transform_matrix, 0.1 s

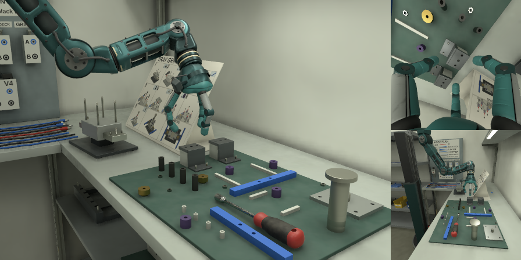R 461 -280 115, 0 0 -100, 23 97 0, 77, tips 0 -47 152, 40 23 152, -41 24 152. Base. Camera -260 -924 361, 72 64 -26, 66 -75 0
matrix: -0.974 0.227 0.004 0.461 0.227 0.974 -0.004 -0.280 -0.005 -0.003 -1.000 0.115; gripper: 0.077; thumb: 0.000 -0.047 0.152; index: 0.040 0.023 0.152; middle: -0.041 0.024 0.152
base: 0.000 0.000 0.000

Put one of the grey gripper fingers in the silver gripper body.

matrix: -0.974 0.227 0.004 0.461 0.227 0.974 -0.004 -0.280 -0.004 -0.003 -1.000 0.106; index: 0.041 0.023 0.152; middle: -0.041 0.023 0.152
